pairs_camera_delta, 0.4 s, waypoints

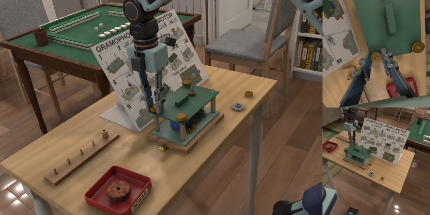R -20 -10 948, 11 84 54, 80 25 -55, 25. Camera 611, -10 -84 -53

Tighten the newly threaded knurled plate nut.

position x=+0 y=-2 z=-1 rotation rx=+0.1 ry=+0.4 rz=+0.3 grip=+17
